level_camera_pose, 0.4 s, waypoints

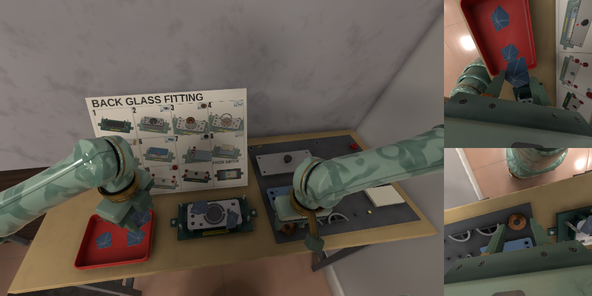R 176 503 180, 0 100 0, -99 0 -11, 50. L -197 459 182, -1 100 -6, 34 6 94, 52. Base. Head -7 49. Camera 547, 0 75 66, 100 0 0
R544626295500600500401500489050 L451615296499600494534506594052 B500500500 E500500

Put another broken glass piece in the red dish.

L434626291498600494534506594049
